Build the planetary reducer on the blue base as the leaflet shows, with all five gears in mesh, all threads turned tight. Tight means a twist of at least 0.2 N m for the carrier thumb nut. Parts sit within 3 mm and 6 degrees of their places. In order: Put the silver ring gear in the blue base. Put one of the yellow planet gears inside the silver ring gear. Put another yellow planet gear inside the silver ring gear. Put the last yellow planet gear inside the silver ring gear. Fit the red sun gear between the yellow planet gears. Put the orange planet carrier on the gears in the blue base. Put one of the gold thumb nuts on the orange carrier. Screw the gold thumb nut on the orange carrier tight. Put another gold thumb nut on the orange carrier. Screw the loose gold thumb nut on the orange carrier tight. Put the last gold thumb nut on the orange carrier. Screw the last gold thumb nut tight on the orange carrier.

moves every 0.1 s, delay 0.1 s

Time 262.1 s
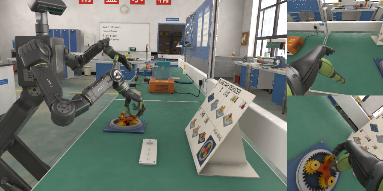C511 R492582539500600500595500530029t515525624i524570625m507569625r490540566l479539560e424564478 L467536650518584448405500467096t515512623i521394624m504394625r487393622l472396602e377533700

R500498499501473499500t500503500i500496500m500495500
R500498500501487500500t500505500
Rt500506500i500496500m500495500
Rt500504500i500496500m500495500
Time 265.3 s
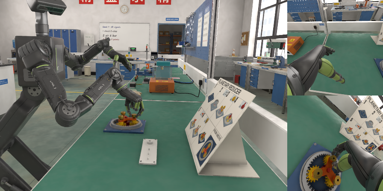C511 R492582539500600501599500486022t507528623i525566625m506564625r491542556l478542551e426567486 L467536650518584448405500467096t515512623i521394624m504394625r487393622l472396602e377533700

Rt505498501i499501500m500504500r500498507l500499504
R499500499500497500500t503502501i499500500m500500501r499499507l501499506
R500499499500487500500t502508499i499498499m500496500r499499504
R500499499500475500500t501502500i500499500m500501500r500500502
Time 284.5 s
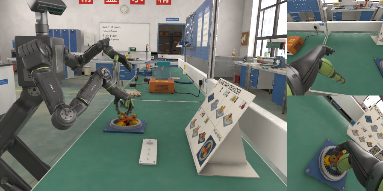C511 R478582549500600500600500498030t515524624i524569625m506570625r490540564l478540558e421573492 L467536650518584448405500467096t515512623i521394624m504394625r487393622l472396602e377533700

R499498499r500500502l501500501
R499494499
R499489498t500493500i500508500m500507500
R499483493502501500500l500499501
R499480486504502500500
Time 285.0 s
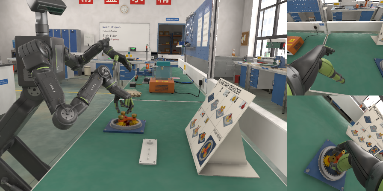C511 R478580549500600500600500498033t515523624i524570625m506571625r490540566l479540559e422573492 L467536650518584448405500467096t515512623i521394624m504394625r487393622l472396602e377533700

R499482475507504499500
R499484466509506499500
R498486462510507499500
R498487462511507498500
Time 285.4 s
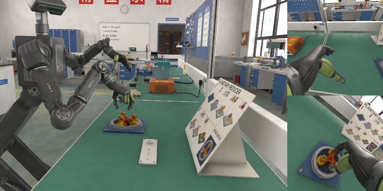C511 R478572539501599510600500492044t515517624i524577625m506577625r490540566l478539560e419572486 L467536650518584448405500467096t515512623i521394624m504394625r487393622l472396602e377533700

R499487462511507498500
R499486461511507498500
R498487461510507497500
R498488462510507497500
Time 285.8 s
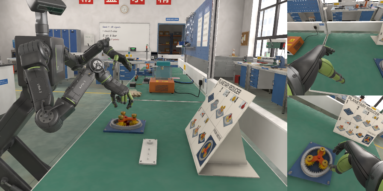C511 R478567524505596526598500481044t515517624i524577625m506577625r490540566l478539560e410571476 L467536650518584448405500467096t515512623i521394624m504394625r487393622l472396602e377533700

R498487463510507497500
R499488465510506497500
R499489468508506497500
R499490474507505498500
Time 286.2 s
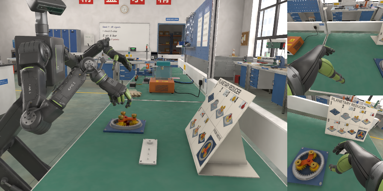C511 R478561508512591540596500471044t515517624i524577625m506577625r490540566l478539560e400571471 L467535650518584448405500467096t515512623i521394624m504394625r487393622l472396602e377533700

R499491481505504498500
R499494487503502498500
R499497493
R500499497501501500500
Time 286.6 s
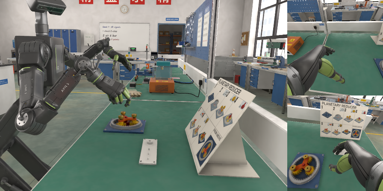C511 R478558499518587547594499466044t515517624i524577625m506577625r490540566l478539560e396572470 L467535650518584449405500467096t515512623i521394624m504394625r487393622l472396602e377533700

R500500499
R500501500
hold
R499501500
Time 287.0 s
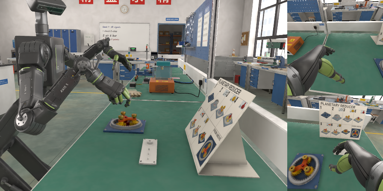C511 R479558499518586547594500465044t515517624i524577625m506577625r490540566l478539560e396572471 L467535650518584449405500467096t515512623i521394624m504394625r487393622l472396602e377533700

hold
hold
hold
hold
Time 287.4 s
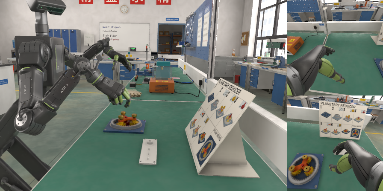C511 R478558499518586547594500465044t515517624i524577625m506577625r490540566l478539560e395572471 L467535650518584449405500467096t515512623i521394624m504394625r487393622l472396602e377533700

hold
hold
hold
hold
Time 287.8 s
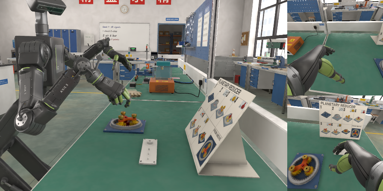C511 R478558499518586547594500465044t515517624i524577625m506577625r490540566l478539560e395572471 L467535650518584449405500467096t515512623i521394624m504394625r487393622l472396602e377533700

hold
hold
hold
hold
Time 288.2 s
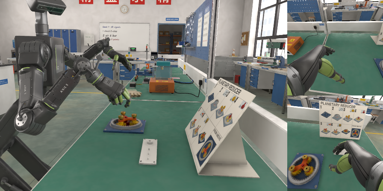C511 R478558499518586547594500465044t515517624i524577625m506577625r490540566l478539560e395572471 L467535650518584449405500467096t515512623i521394624m504394625r487393622l472396602e377533700

done
